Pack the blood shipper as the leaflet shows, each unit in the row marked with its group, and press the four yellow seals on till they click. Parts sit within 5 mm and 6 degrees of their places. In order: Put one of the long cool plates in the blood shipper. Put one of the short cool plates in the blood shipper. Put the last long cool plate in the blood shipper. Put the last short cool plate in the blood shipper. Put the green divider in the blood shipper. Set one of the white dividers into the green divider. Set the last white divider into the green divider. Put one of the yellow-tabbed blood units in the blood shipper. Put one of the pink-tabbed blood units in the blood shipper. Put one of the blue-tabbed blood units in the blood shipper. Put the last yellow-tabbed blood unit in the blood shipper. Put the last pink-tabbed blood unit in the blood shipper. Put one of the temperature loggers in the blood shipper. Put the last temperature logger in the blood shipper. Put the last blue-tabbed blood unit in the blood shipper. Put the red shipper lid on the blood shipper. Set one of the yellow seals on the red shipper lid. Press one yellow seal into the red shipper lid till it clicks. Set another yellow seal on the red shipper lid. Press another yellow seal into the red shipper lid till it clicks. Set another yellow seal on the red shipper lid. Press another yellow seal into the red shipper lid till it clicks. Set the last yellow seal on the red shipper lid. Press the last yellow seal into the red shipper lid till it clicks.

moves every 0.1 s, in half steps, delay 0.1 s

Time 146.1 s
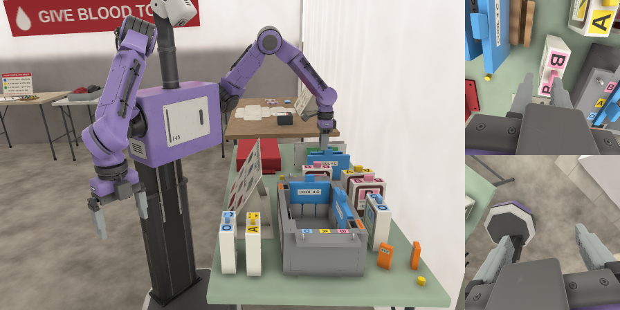C521 R431602411500600500431500428094e436497478 L594620579500600500493500400028e534506569

L559514616e547540563
L554520607e544542560
L543528585e538542549
L531532559e530538535
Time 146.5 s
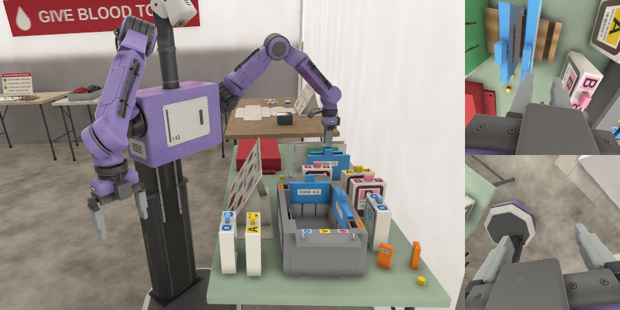C521 R431602411500600500431500428094e436497478 L604623598499600500493500400028e542512580

L516524533e519526519
hold
hold
L499500498
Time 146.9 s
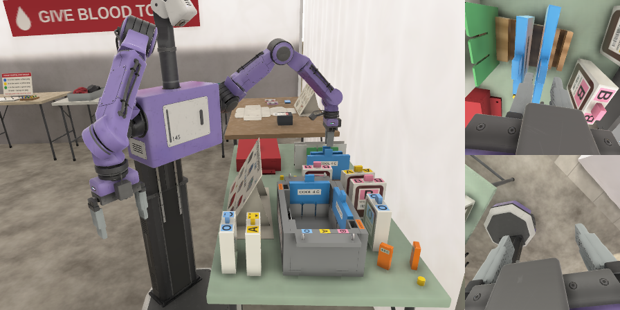C521 R431602411500600500431500428094e436498478 L607627604500600500493500400028e546517585

hold
hold
hold
L500524500
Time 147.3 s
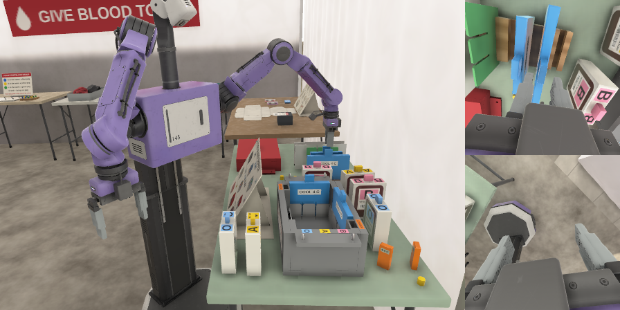C521 R431602411500600500431500428094e436498478 L607627604500600500493500400028e546517584

L500548500498498501500
L500560500
L502554499
L502534499499500498500
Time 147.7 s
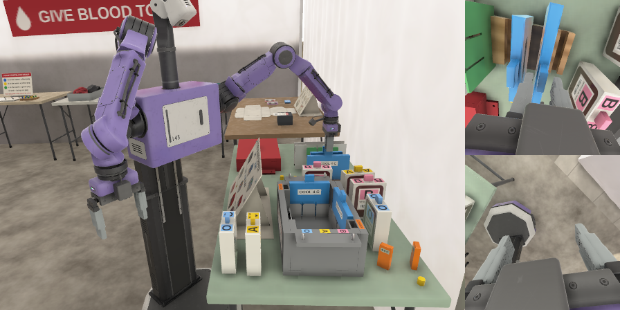C521 R431602411500600500431500428094e436498478 L607634604499600500494500400028e549521585

L500518500
hold
hold
hold
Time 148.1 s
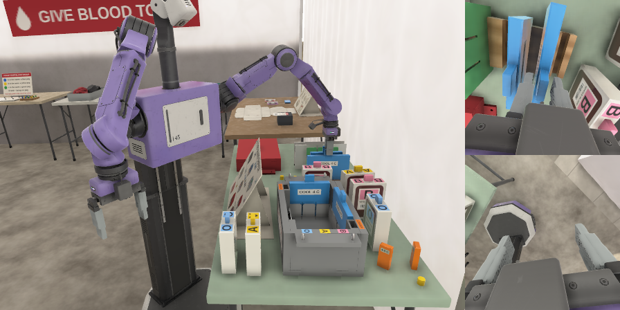C521 R431602411500600500431500428094e436498478 L607638604500600499494499400028e550524586

L500500500500500500471
hold
L500500500
hold
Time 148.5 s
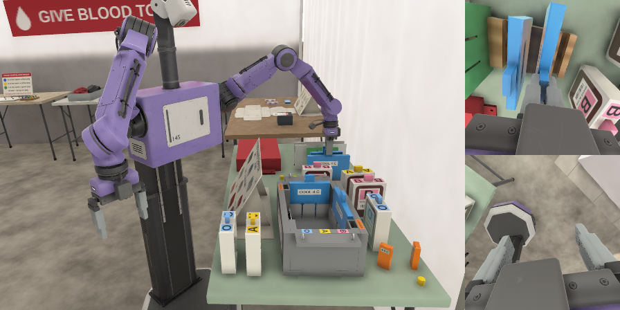C521 R431602411500600500431500428094e436498478 L607638604500600500494500400011e550524586

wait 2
L500488500
L500474500
L500446500
L497418499
L497388499
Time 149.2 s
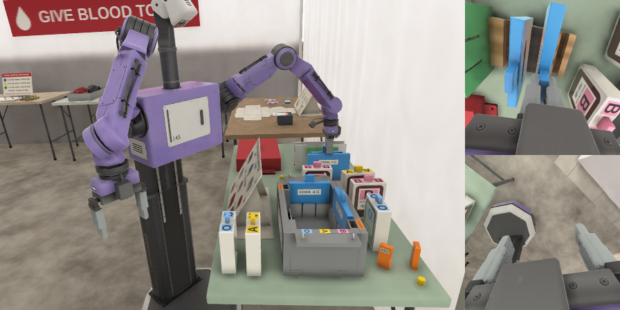C521 R431602411500600500431500428094e436498478 L608635604500600499494499400011e549522586

L497370499
L500362500
L500362500
L500372500
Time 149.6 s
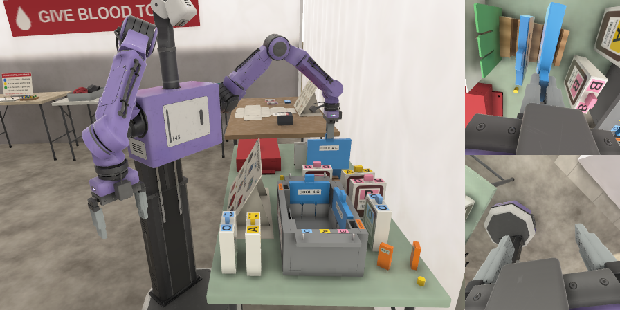C521 R431602411500600500431500428094e436498478 L607615604500600499494499400011e541512584

L497384499
L491404484502508499500
L480420469502516499500e457466478
L467440441500528500500e449464466
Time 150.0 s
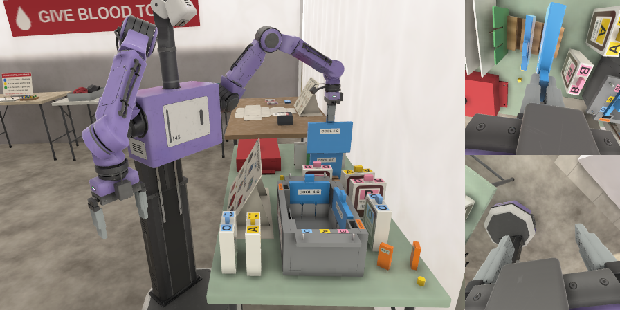C521 R431602411500600500431500428094e436498478 L607593603500600500492500400011e532503582

L451454417499536498500e443464446
L439468398500542500500e437466427
L431478387500544500500e433472420
L429488382500546500500e433478427
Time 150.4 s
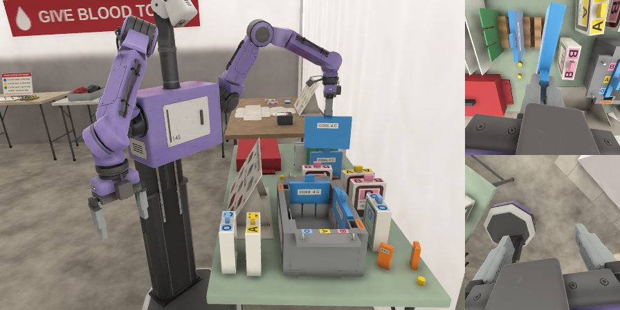C521 R431602411500600500431500428094e436498478 L600587591500600499474500403011e524498575

L431494381500546500500e431486427
L430498384500548500500e432488435
L430498384500548500500
L429498382500548500500
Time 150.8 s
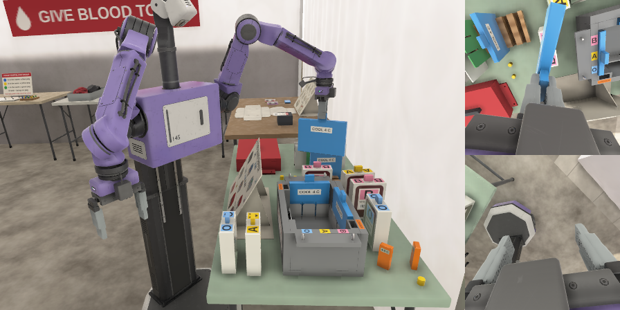C521 R431602411500600500431500428094e436498478 L588585571500600499449500414011e512495563

L429498382500548500500
L429498382501548502500
L429498382500548500500
L429498382500546500500
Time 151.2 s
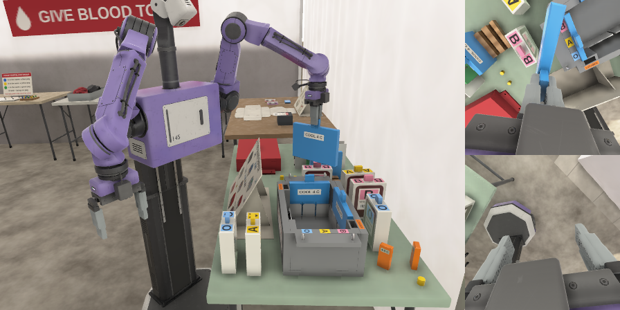C521 R431602411500600500431500428094e436497478 L575586549500600500424500435011e499493557

L429498382500546500500
L429498382500548500500e470498499
L431498379500548500500e486496509
L431498379498548501500e502494518
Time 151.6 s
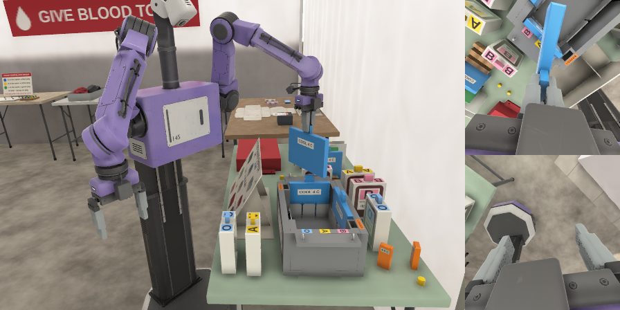C521 R431602411500600500431500428094e436497478 L564586531500600500411500455011e493493555

L431500379498548501500e512498513
L431504381498548501500e525500507
L433512387498546501500e530506495
L441520399498540501500e533510485
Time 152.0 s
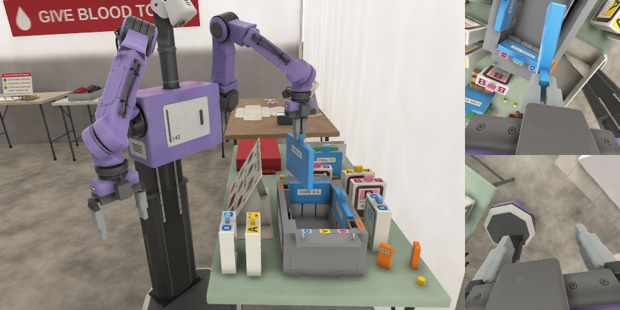C521 R431602411500600500431500428094e436498478 L552587511500600501402500482011e494493556

L452532419498534501500e539512484
L468542445498524501500
L480550471498516501500
L492536488
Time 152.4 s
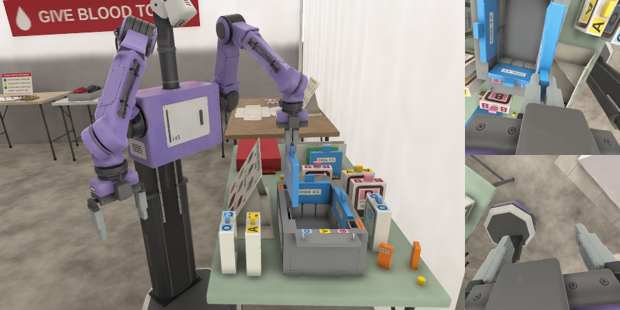C521 R431602410500600500431500428094e436497478 L544592496501600501400501504011e499495553

L497518497
hold
hold
hold
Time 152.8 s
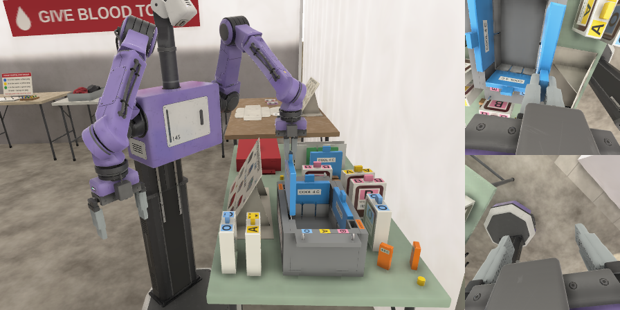C521 R431602410500600500431500428094e436497478 L543597494500600500400500507011e501496551

L498506501501502502500
L496518501
L496528501
L498534501
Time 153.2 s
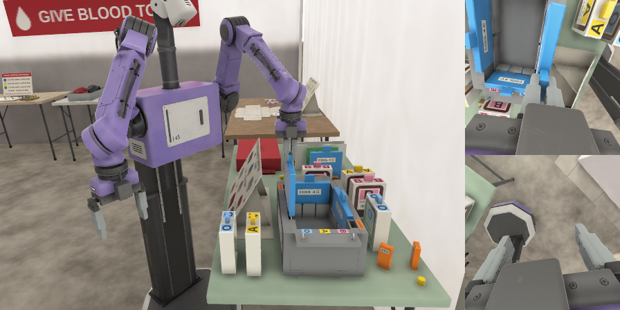C521 R431602411500600500431500428094e436497478 L542599494500600500400500508011e503497550

L498546501
L499562503
L498572501
L501574502
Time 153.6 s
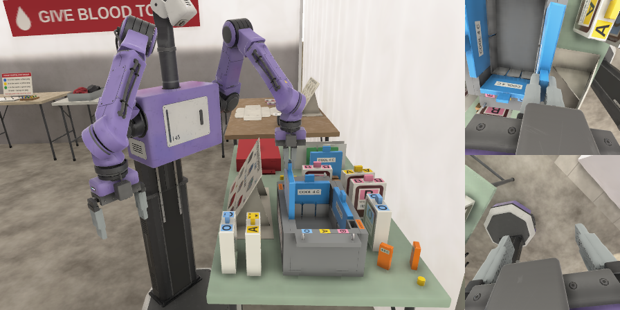C521 R431602411500600500431500428094e436497478 L542609494500600500400500508012e506500546

L500562500
L499550503
L498546501
L499550503
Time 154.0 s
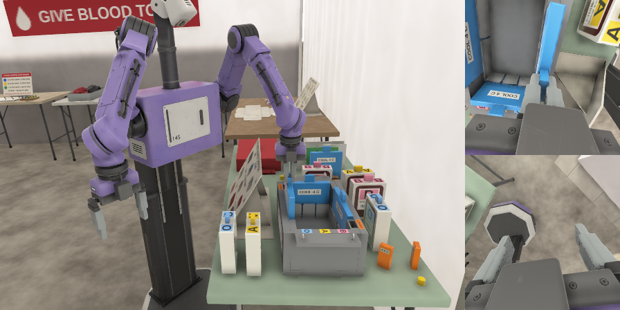C521 R431602410500600500431500428094e436497478 L542619494499600500400499508011e509503542

L498558501
L500564500
L500556500
L499540503
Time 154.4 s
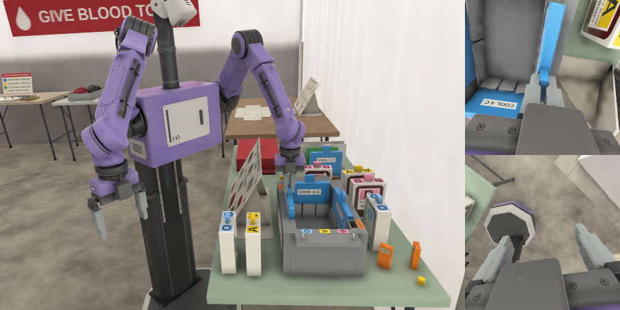C521 R431602410500600500431500428094e436497478 L542631494500600500400500508011e513510535

L499520503
hold
L498500501
hold
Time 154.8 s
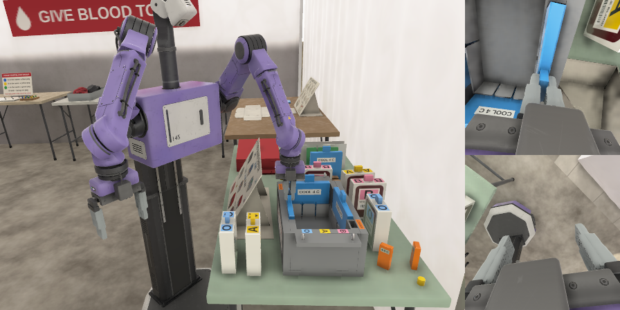C521 R431602411500600500431500428094e436497478 L542635494500600500400500508012e514512534

hold
L500502500500500500522
hold
hold
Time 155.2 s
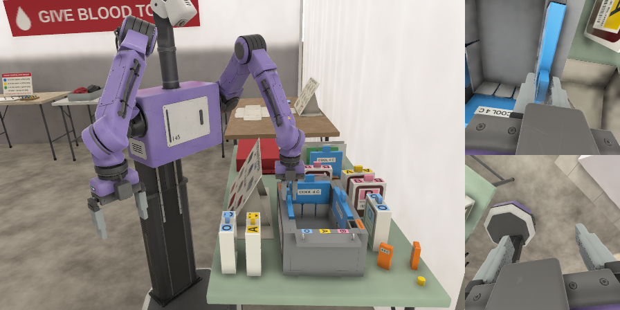C521 R431602411500600500431500428094e436497478 L542635494500600500400500508034e514511534

hold
L500486500
L500460500
L502436508500502500500
L509426522500508500500
